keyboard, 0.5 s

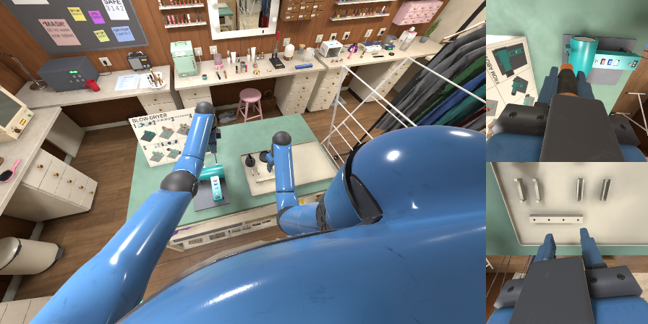R 163 738 457, 0 100 0, 91 0 42, 42. L -148 640 516, 0 100 -1, 12 -1 -99, 30. Base. Camera 860, 0 83 56, 100 0 0

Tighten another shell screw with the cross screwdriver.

L> a1 s3 e60 x30
